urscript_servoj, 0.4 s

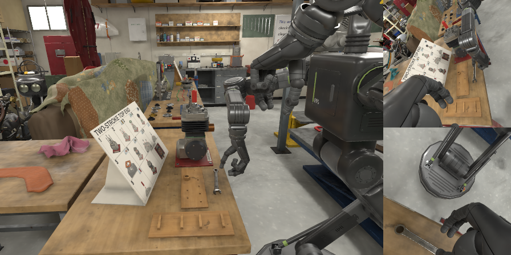R joints 78 17 -95 103 75 -82 -90, 397 -3 58, 60 1 -80, -80 7 -60, 26, tips 15 26 124, 23 67 125, 6 68 125, -10 40 65, -22 40 59. L joints 140 82 -106 109 125 -84 -26, 348 330 386, 0 0 -100, -51 86 0, 34, tips 15 -22 124, 24 -71 125, 6 -71 125, -10 -40 66, -21 -39 60. Torso joints 293. Base. Camera 505 782 499, 3 -94 -33, -100 -2 -2
servoj([1.3654, 0.2906, -1.6606, 1.7924, 1.3088, -1.4226, -1.5655]) # right
rq_move(186) # right
set_thumb([0.015, 0.026, 0.124]) # right
set_index([0.023, 0.067, 0.125]) # right
set_middle([0.006, 0.068, 0.125]) # right
set_ring([-0.010, 0.040, 0.065]) # right
set_little([-0.022, 0.040, 0.059]) # right
servoj([2.4511, 1.4277, -1.8517, 1.9027, 2.1805, -1.4718, -0.4464]) # left
rq_move(166) # left
set_thumb([0.015, -0.022, 0.124]) # left
set_index([0.024, -0.071, 0.125]) # left
set_middle([0.006, -0.071, 0.125]) # left
set_ring([-0.010, -0.040, 0.066]) # left
set_little([-0.021, -0.039, 0.060]) # left
set_torso([0.293])
set_base([0.000, 0.000, 0.0000])

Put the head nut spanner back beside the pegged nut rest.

servoj([1.4238, 0.4193, -1.5234, 1.9639, 1.5436, -1.5507, -1.2852]) # right
rq_move(175) # right
set_thumb([0.015, 0.024, 0.124]) # right
set_index([0.023, 0.069, 0.125]) # right
set_middle([0.006, 0.070, 0.125]) # right
set_ring([-0.010, 0.040, 0.066]) # right
set_little([-0.021, 0.040, 0.059]) # right
rq_move(165) # left
set_thumb([0.015, -0.023, 0.124]) # left
